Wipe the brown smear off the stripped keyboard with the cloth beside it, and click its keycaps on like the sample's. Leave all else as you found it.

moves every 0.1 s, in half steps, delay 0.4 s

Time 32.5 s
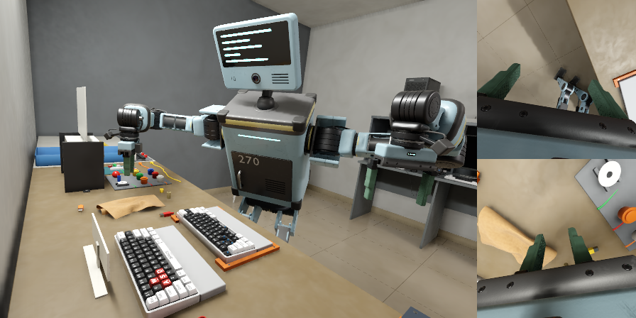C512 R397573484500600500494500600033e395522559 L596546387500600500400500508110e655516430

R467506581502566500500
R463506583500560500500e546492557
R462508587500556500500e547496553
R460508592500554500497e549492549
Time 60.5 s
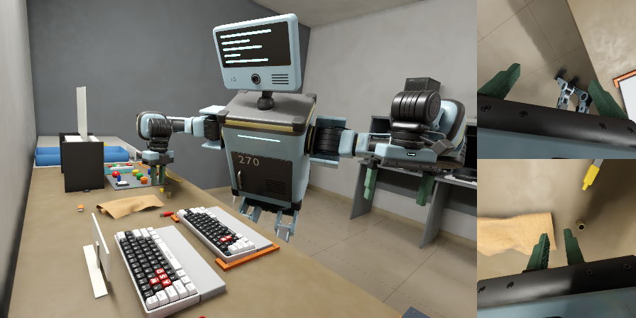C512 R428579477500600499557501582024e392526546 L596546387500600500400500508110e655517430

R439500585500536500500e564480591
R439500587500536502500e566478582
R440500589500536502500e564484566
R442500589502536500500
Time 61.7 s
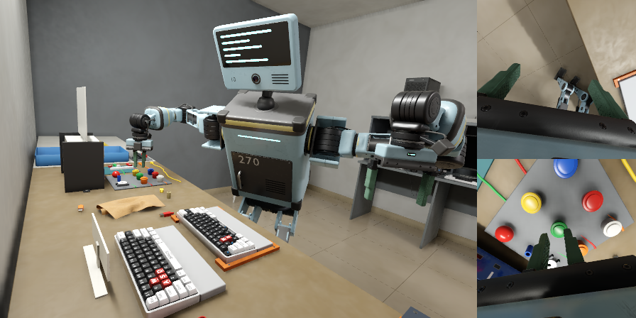C512 R386579537500600499600500509024e427513600 L597547387500600500400500508110e655517430

R444500590500536500500e505502503
R444500590500536500500e502504502
R446502588500536502500e493504497
R447506584502534502500e485508492
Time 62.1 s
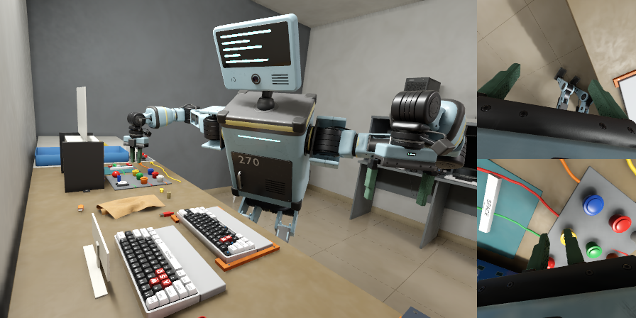C512 R373579557500600500598500481024e434513604 L596546387500600500400500508110e655517430

R450518577502534500500
R453532569500534500500
R462538553500528502500
R475536535500520502500
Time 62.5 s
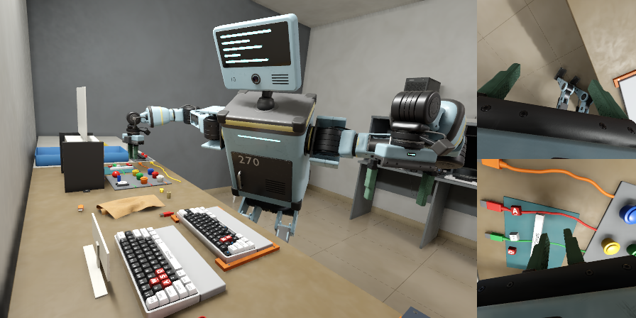C512 R363580575500600500591500458024e433514604 L596546387500600500400500508110e655517430

R488522516500510500500
hold
hold
hold
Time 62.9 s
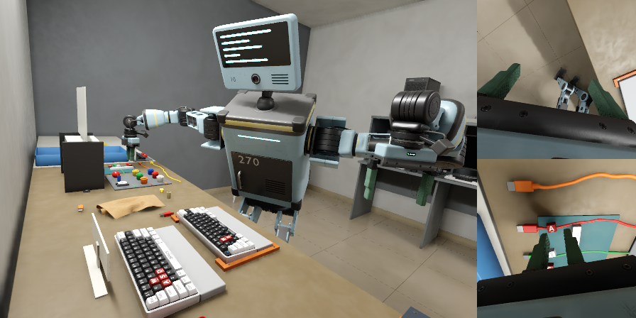C512 R352586591500600500577500436024e428517601 L596546387500600500400500508110e655517430

R500516498500502502500
R499530496
R500528498e496514499
R500520498e496512499
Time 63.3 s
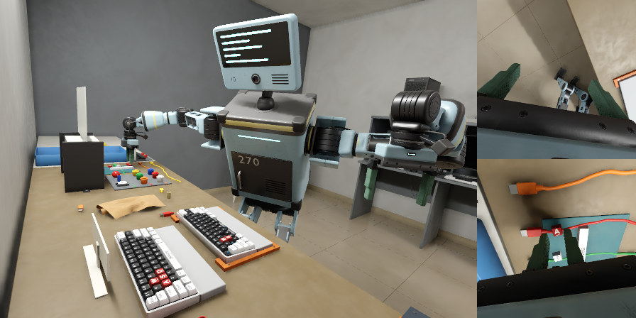C512 R351588592500600500575500434024e426518600 L596546387500600500400500508110e655517430

R500512500e500508500
hold
R500500500
R500500500502500500490
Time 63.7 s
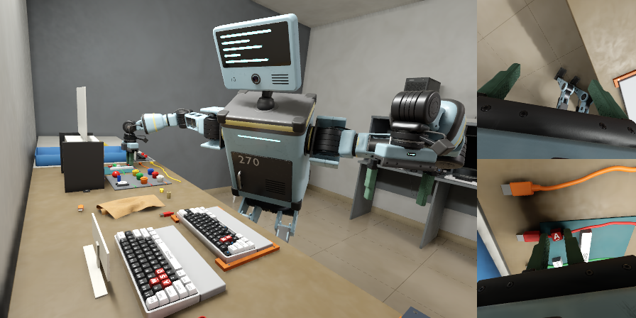C512 R351593592499600500574500433024e426519600 L596546387500600500400500508110e655517430

hold
hold
R500500500500500500496
R500498500
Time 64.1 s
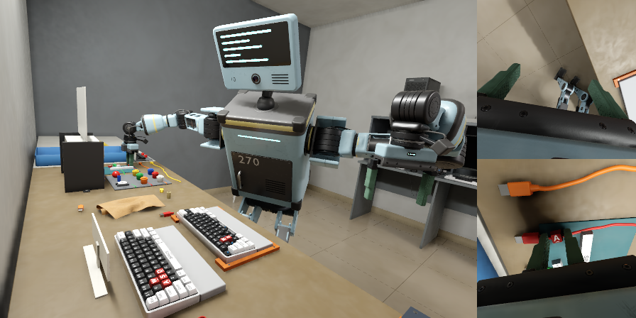C512 R351594592499600500574501433024e426521600 L596546387500600500400500508110e655517430

R500492500
R500482500
R500470500
R500464500
R502474500
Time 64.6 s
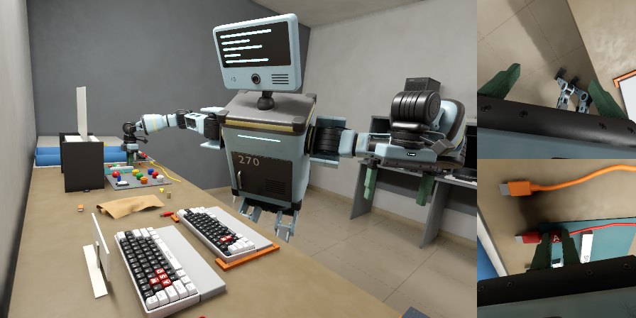C512 R351594592499600501574501433017e426520600 L596546387500600500400500508110e655517430

hold
hold
hold
hold
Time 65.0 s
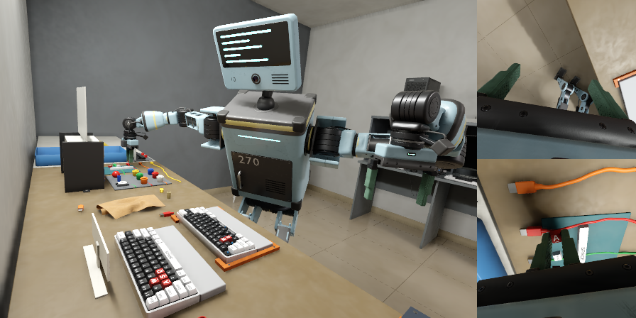C512 R351588592499600501574501433017e427518600 L596546387500600500400500508110e655517430

R510480484500490500500
R523462466500480500500
R536462447500472500500e525486514
R543474432500466498500e527490514
R549486419500464498500e520492511
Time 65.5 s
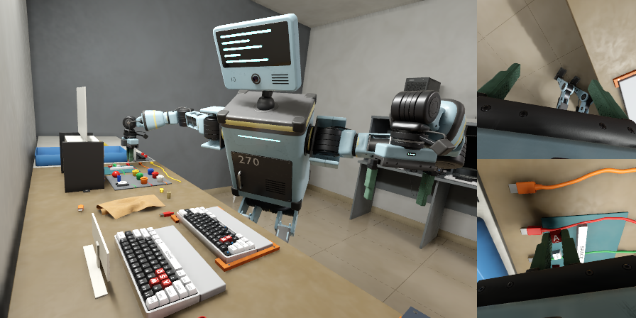C512 R351587592499600501574501433017e427517600 L596546387500600500400500508110e655517430

R556496412500464498500e515494508
R556500408500464500500e509496505
R556500408500464500500e500500500
R557500405498464498500
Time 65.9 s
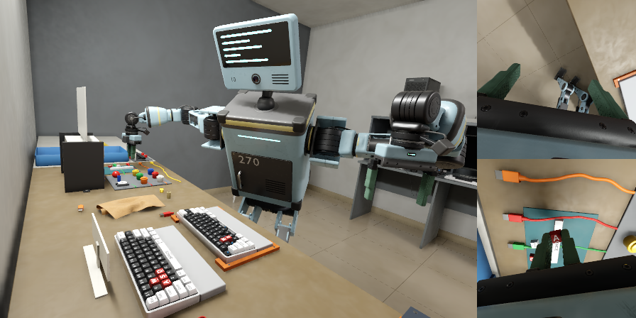C512 R358580581499600501586501450017e432514603 L597546387500600500400500508110e655517430

R556502408498464498500
R556500408500462500500e480500489
R556500408500464500500e471506483
R555502406500464498500e462508478
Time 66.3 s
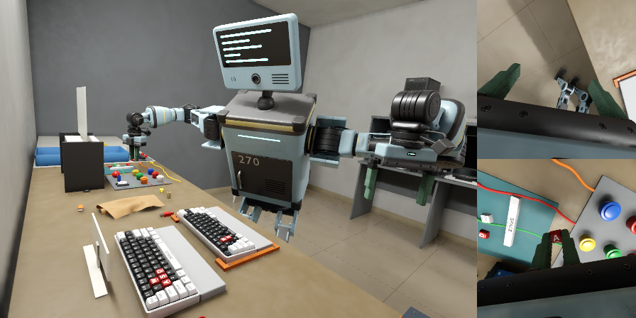C512 R371579560499600501597501475017e434513604 L596546387500600500400500508110e655517430

R558502407500464498500e454508469
R558500407500464500500e449508464
R558500407500464500500e442510453
R560500409500464498500e438514445
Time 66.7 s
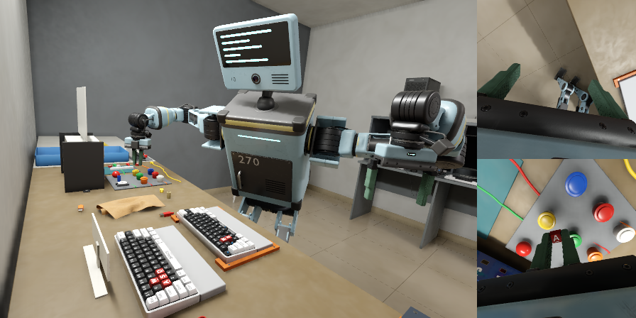C512 R383579540499600500600501503017e429513602 L596546387500600500400500508110e655517430

R560502409500464498500e435518436
R560502411498464500500e437518425
R563500413498464500500e438524417
R565500412500462498500
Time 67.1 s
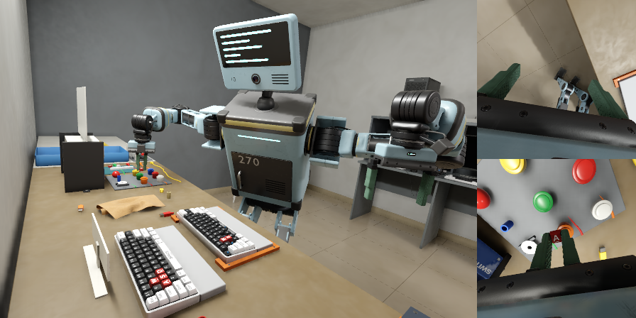C512 R395579522499600500596501528017e418515593 L596546387500600500400500508110e655517430

R565498412500464500500
R567502414500464500500
R567500414500464500500
R569500416500464498500
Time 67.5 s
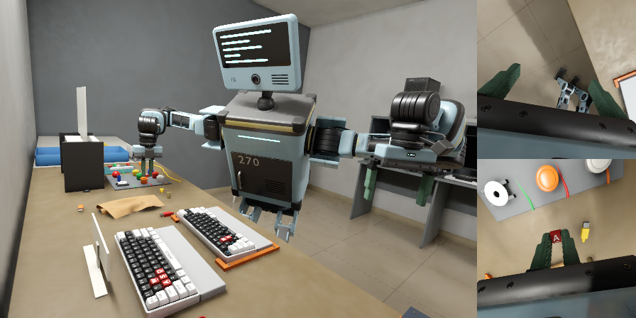C512 R410579500499600500583501556017e404519577 L596546387500600500400500508110e655517430

R571500417498462498500
R572500419498462500500
R574500419500464500500
R576500419500464500500
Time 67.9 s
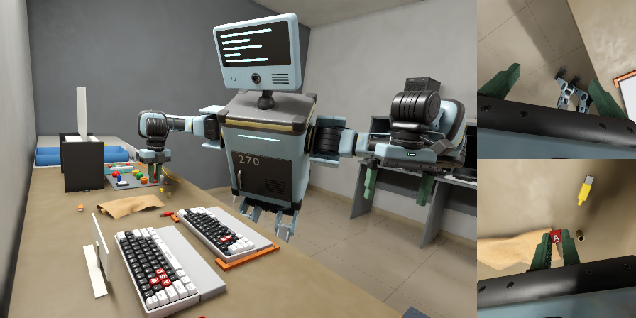C512 R425579481499600500564500577017e393525551 L596546387500600500400500508110e655516430

R576500419500464500500e526512376
R576500420500464498500e535504383
R576500422500464498500
R577498424498464500500
